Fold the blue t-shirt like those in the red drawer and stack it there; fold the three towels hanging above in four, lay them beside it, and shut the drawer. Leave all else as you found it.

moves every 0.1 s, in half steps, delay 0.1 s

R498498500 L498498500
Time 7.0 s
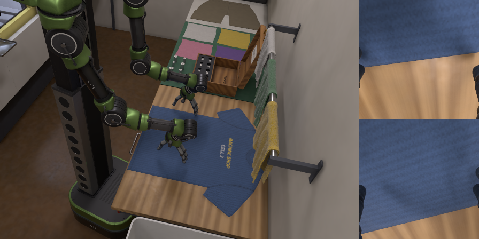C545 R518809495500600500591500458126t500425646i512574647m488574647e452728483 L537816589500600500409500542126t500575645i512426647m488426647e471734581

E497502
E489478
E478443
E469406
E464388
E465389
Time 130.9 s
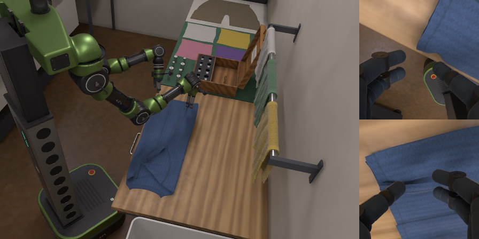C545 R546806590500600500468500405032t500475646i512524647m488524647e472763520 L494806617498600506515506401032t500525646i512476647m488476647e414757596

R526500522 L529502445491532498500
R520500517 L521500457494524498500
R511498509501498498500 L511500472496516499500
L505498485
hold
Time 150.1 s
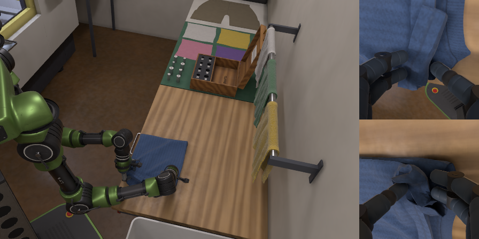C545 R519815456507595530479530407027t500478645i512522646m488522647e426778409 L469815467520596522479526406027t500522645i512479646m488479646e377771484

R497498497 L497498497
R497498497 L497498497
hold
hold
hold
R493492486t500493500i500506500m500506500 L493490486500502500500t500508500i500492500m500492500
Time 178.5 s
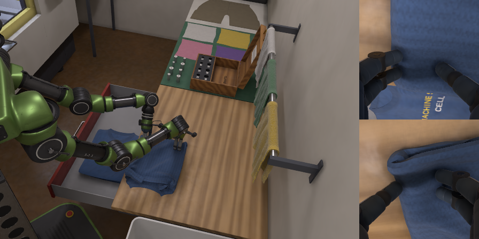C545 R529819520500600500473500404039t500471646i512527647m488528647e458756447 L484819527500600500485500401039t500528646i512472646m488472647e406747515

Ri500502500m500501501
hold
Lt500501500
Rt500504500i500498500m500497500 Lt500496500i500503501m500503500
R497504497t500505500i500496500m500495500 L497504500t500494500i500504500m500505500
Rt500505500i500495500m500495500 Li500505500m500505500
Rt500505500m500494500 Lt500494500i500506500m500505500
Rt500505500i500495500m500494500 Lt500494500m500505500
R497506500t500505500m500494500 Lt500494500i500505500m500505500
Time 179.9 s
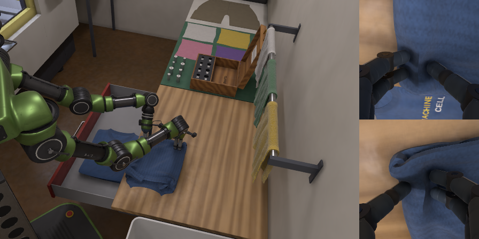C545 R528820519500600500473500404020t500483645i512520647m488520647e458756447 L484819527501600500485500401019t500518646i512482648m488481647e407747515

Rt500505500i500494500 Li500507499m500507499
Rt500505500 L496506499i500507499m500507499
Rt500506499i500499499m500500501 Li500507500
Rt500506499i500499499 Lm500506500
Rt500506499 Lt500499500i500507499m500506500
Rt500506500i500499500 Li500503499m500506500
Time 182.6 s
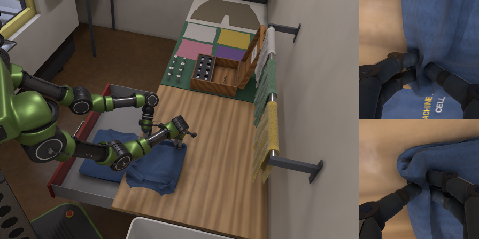C545 R528820520500600500473500404003t500495643i512515645m488516645e458756447 L484820527501600500485500401005t500514643i512492646m488493645e407746515

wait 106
R500498497503498500500 L494498498501504498500
R498486496504496498500 L495488496504510493500
R498468493505494497500 L492472493509510487500
R497450492508496497500 L492454491514508480500
R495436488511498493500 L490440487521506479500
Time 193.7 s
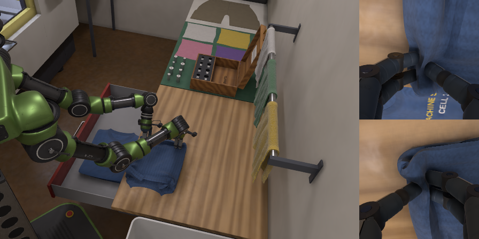C545 R529817519501600502475502403003t500495643i512515646m488516645e457757446 L484817527505600503481504402004t500514643i512493646m488493645e404750514

R492432485512500492500 L490434484526506475500
R493434484514500493500 L490436481531504476500
R493438481514500493500 L490440481531504476500
R494440482514500493500 L490442481532504478500
R493440481514500493500 L492444482534504479500
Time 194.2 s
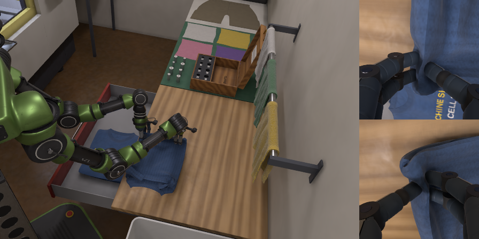C545 R528804516506599511476512404003t500495643i512515646m488516645e453762441 L483805524522595521480526406004t500514643i512493646m488493645e393761506

R493440481514500493500 L491442479535506480500
R491438479514500493500 L491442479535506480500
R491438479514500493500 L491442479537506482500t500481491
R491438479514500493500 L490442481537504482500
R491436479516500493500 L491440479537504484500
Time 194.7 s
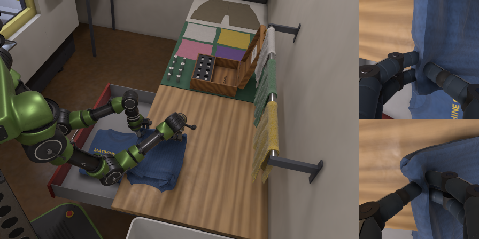C545 R527791512511597521477523405003t500495643i512514646m488516645e450766436 L482793520537582543482552416004t500513642i512492646m488493646e385767499

R493436478516502493500 L490438478537504484500
R493432478516502493500 L490436478539504486500
R491430477516502493500 L490436478539504488500
R490426478518500492500 L491432479540502490500
R490424478519500493500 L491430479540502490500
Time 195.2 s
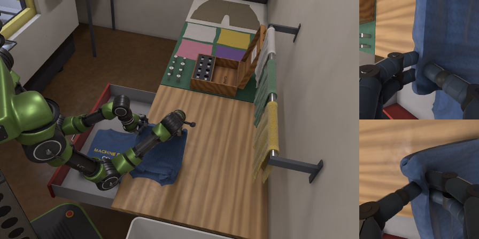C545 R526778508516593532477535409003t500495643i512514646m488516645e448768431 L481779517546564562486574434003t500513642i512492646m488493646e381770492

R491420477519500493500 L491426479540502490500
R490418478519502493500 L490424481540502490500
R489416482518502494500 L489422485538500490500
R489416491518500494500 L488420492536500492500
R486414501517500496500 L486418504532498493500
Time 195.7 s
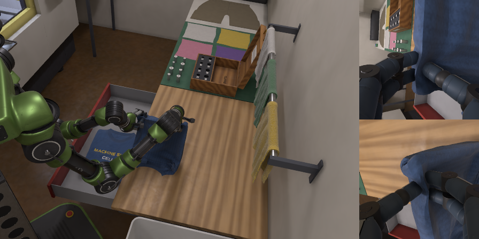C545 R524761504521587544479548415003t500495643i512514646m488516645e447770428 L480763513550541576492590457003t500512642i512492646m488493646e380770487

R484416510515500495500 L484418513528498495500
R479418521514500496500 L480422523525496495500
R474424533511500496500 L477426533520496496500
R470440548508500499500 L471442549515494497500
R466458561506500500500 L469458563513494498500
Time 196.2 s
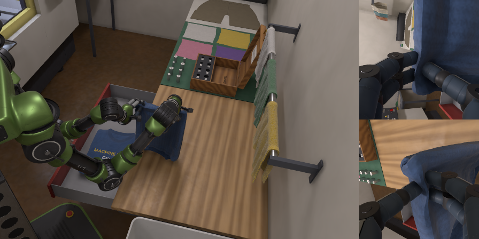C545 R521744508523582553480557420002t500495643i512514646m488516645e450768431 L477747517550524583495597474003t500512642i512492646m488493646e382769484

R469474573504498501500 L469476573
R472484579 L471486580506496500500
R474490583 L474492583503496500500
R475494581502498501500 L475496581
R478496578 L478498578
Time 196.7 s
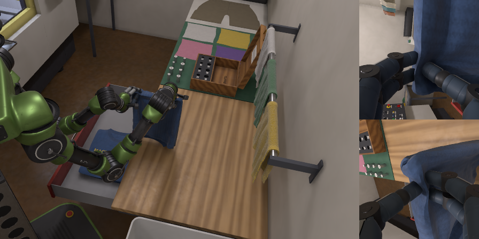C545 R516740523522581555480559421002t500495643i512514646m488516645e451764438 L471743533548520586497598479003t500512642i512492646m488492646e380770489

R480496572502498501500 L481498571500498500500
R483498559502498501500 L483496559
R488498545 L488496545
R492496528 L491498529
hold
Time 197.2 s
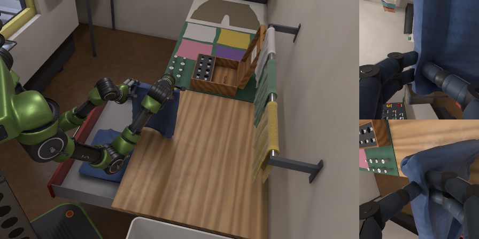C545 R513740537520581555481559421002t500495643i512514646m488516645e451761446 L468742546547521586497598479003t500512642i512492646m488492646e379771495

hold
hold
hold
hold
B498502500
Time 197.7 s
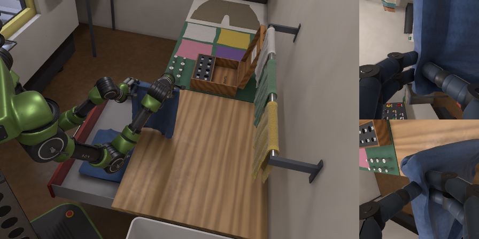C545 R513740538520581556481559422002t500495643i512514646m488516645e451761447 L468743548546520586497598479003t500512642i512492646m488492646e378771495

B493510500
B485521500
B477532499
B470540499
B466546499
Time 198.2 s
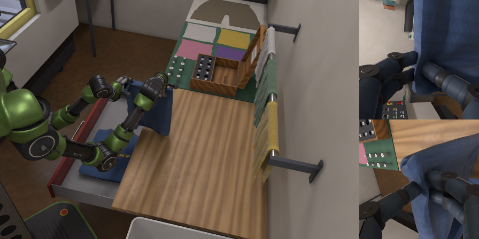C545 R504740540520581556480559422002t500495643i512514646m488516645e441761449 L460743549546521586496598479003t500512642i512492646m488492646e368771498

B464548499
B465548499
B467545499
B472538499
B478529499
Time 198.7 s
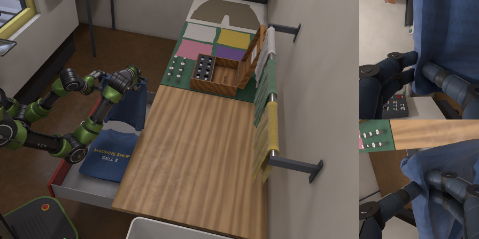C545 R472739547521581555481559422002t500495643i512514646m488516645e410761456 L427742557547520586497598479003t500512642i512492646m488492646e338771505

B486520500
B494509500
R507502495
hold
hold
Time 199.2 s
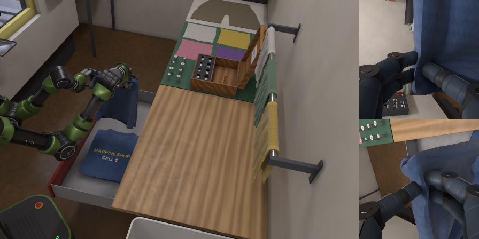C545 R462740550521581555480559422002t500495643i512514646m488516645e399761458 L417743560547521586497598479003t500512642i512492646m488492646e327771508

hold
hold
hold
hold
hold
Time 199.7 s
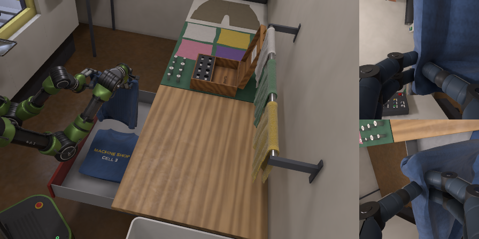C545 R461739549521581555480559422002t500495643i512514646m488516645e399761458 L417742559547520586497598479003t500512642i512492646m488492646e327771508

hold
hold
hold
hold
hold
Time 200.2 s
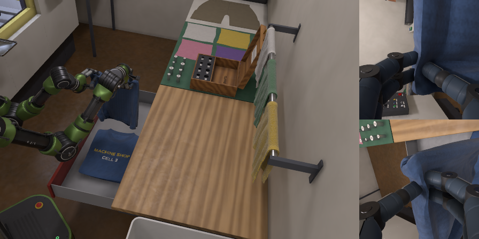C545 R462740549521581555480559422002t500495643i512514646m488516645e399761458 L417743559547520586497598479003t500512642i512492646m488492646e327771508

hold
hold
hold
hold
hold
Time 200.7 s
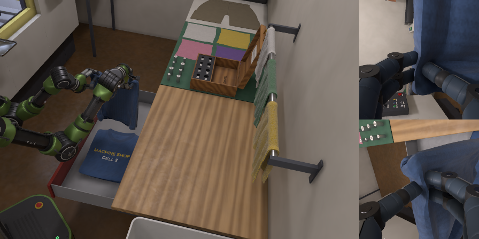C545 R462740549521581555480559422002t500495643i512514646m488516645e399761458 L417743559547520586497598479003t500512642i512492646m488492646e327771508

hold
hold
hold
hold
hold
hold
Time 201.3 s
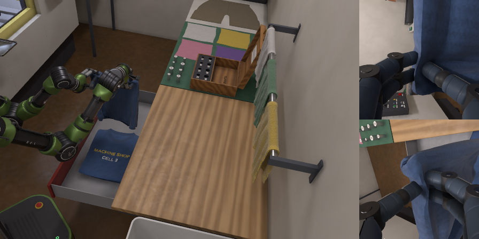C545 R462740549521581555480559422002t500495643i512514646m488516645e399761458 L417743559547520586497598479003t500512642i512492646m488492646e327771508

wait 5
R499500507 L499500507
R500504518 L501504517497500500500
R503510531 L507510529496500502500
R506514539498500499500 L507514538493500502500
R507520545497500500500 L509522545492500504500
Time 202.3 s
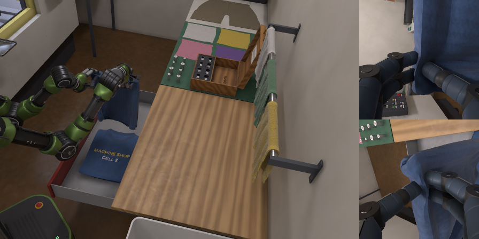C545 R462741552521581555480559422002t500495643i512514646m488516645e399760459 L418743562547522586496597477003t500512642i512492646m488492646e328771509

R508526549 L510526547492500504500
R508532549497500500500 L511532549492500504500
R510536547497500500500 L510536547493498502500
R509542542494500500500 L509542542492498501500
R509546536494500500500 L509546536492500501500
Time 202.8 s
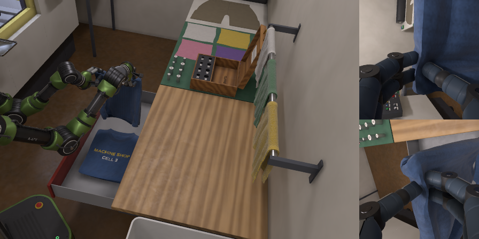C545 R464746561520582554480557420002t500495643i512514646m488516645e400757464 L420749570546527584494596472003t500512642i512492646m488492646e329770513

R507550529494500500500 L507550529492500501500
R505554525494500500500 L506554524493500502500
R504556519493500502500 L504556519493500502500
R503558515493500502500 L503558515493500502500
R500558506492500501500 L500560506493500502500
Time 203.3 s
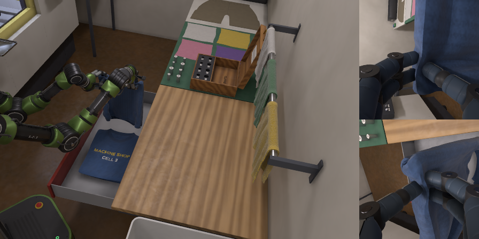C545 R466758568519585550480553418002t500496643i512514646m488516645e400755466 L423761578545533583493594466003t500512642i512492646m488492646e328770515

R497558495 L497558495493500502500
R494554479493500499500 L494554482494500500500
R492550467 L490548471494500500500
R490546460496502499500 L490544463494502500500
R489544457496502499500 L489542457494502500500
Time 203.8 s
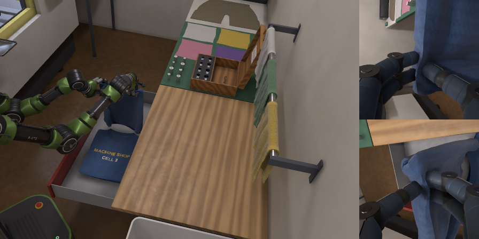C545 R466770567519587545480548415002t500496643i512514646m488516645e398758465 L422773577545537581492592462003t500512642i512492646m488493646e324772514

R488542456 L489540457494500500500
R489542454497502497500 L488540456493500502500
R488542453497502497500 L489540457493500502500
R488542453497502497500 L489540454493500502500
R488542453497502497500 L489540454493500502500
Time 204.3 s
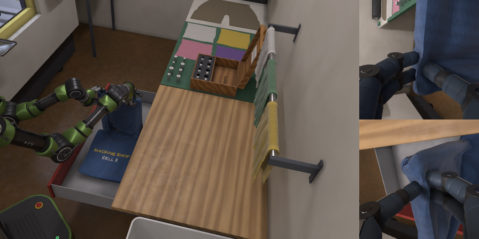C545 R464780558521588543479547414002t500496643i512515646m488516645e393764457 L420782568545541579491590458003t500512642i512492646m488493646e319774511

R488542453497502497500 L489538454492500501500
R489540451497502497500 L489540454492500501500
R489540451497502497500 L489538454492500501500
R488540453495502496500 L488538453492500501500
R488540453 L488538453493500502500
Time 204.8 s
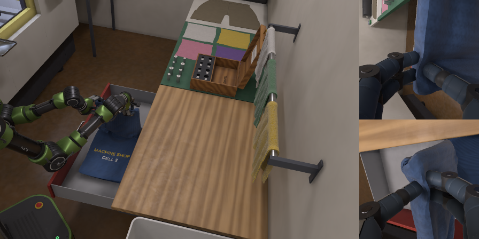C545 R462789548523589541478545413002t500496643i512515646m488516645e388770449 L418790559544546577491588453003t500512642i512492646m488493646e315776508

R488540453498502496500 L488538453493500502500
R489540451498502496500 L489538454492500501500
R489542451 L489538454490500502500
R488540453495502496500 L489540454490500502500
R488542453497502495500 L488540456490502502500
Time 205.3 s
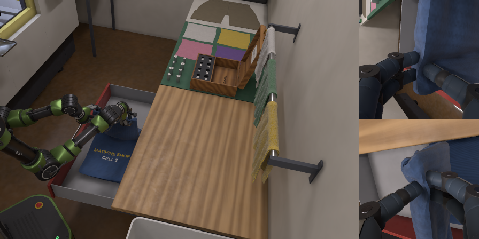C545 R460797538526589539478544413002t500496643i512515646m488516645e382774442 L416799549543551574490585448003t500512642i512492646m488493646e311777506

R488542453497502495500 L488540456492502501500
R488542453497502495500 L488540456492500501500
R486540454 L488540456492500501500
R488542456497502495500 L489538454490500502500
R489542454 L489540454490500502500
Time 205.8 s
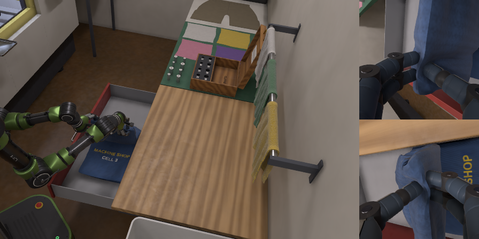C545 R458806528529589536479543412002t500496643i512515646m488516645e375777434 L414808540543556571489581443003t500513642i512492646m488493646e307778504

R489542454497502495500 L489540454490500502500
R489540454497504495500 L488540456490500502500
R488542453497504495500 L489540457490500502500
R488542453497504495500 L489540457489500501500
R488542453497502495500 L489540457489500501500
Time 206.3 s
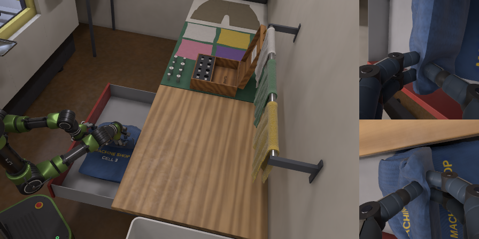C545 R456814520532588534479542412002t500496643i512515646m488516645e369779427 L412815531542561568487578438003t500513642i512492646m488493646e305778503

R486544454495502496500 L489540457487502502500
R488542456495502496500 L488540456487502502500
R488544456495502496500 L489540457486502501500
R489542454497502495500 L489540457486500501500i500518491
R489544454495502493500 L489540457483500501500
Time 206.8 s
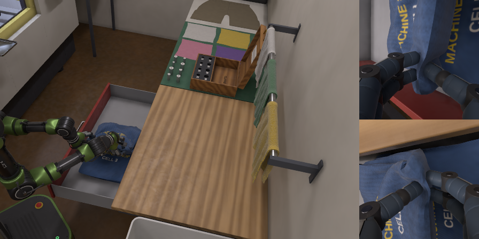C545 R454824510536588531478540411002t500496643i512515646m488516645e363780422 L411824522541567562486572432003t500513642i512493646m488493646e304778503

R489542454495504493500 L489540457483502501500
R489542454494504495500 L489540457483502501500
R488542453494502495500 L488540456482502503500
R488540453494502495500 L489538454479500503500
R489536454494502495500 L489536457479500503500
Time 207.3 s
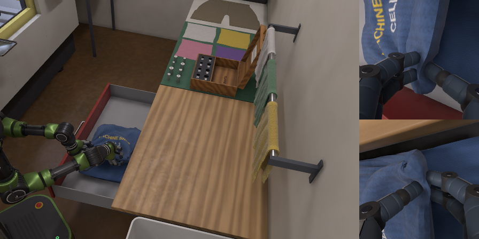C545 R452834500540588527478538410002t500496642i512515646m488516645e357780417 L409834512541574553484563424003t500513643i512493646m488493646e302779502

R491532458 L491530458479500503500
R490526465494502498500 L493524465482500503500
R493520471 L492518472485500503500
R494512482 L494510482
R498504490498500499500
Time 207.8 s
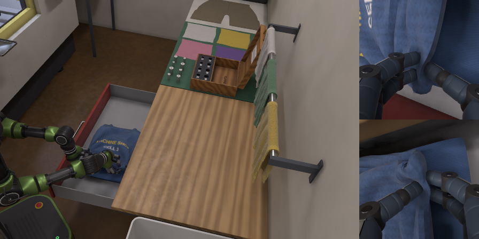C545 R450840492542588523478535409002t500496642i512515646m488516645e353780415 L407840504539581543483553417003t500513643i512493646m488493646e303779502

L498502496
hold
hold
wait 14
R498500496 L497500497497500500500
R498498493497500500500 L497500495494500500500
